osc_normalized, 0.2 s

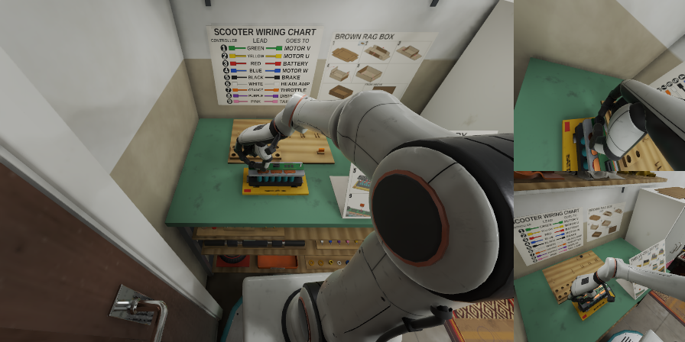R 523 142 94, -2 3 -100, 62 78 1, 8, tips 24 46 154, 25 87 157, 9 63 90, -14 59 81, -31 59 73. Base. Camera 19 153 635, 66 -4 -75, -5 -100 0

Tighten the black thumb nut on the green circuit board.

[-0.004, -0.005, -0.006, -0.003, 0.000, -0.308, 1.00, 0.000, 0.000, 0.000, 0.000, 0.000, 0.000, 0.000, 0.000, 0.000, -0.001, 0.009, -0.004, 0.000, 0.000, 0.000, 0.000, 0.000, 0.000]
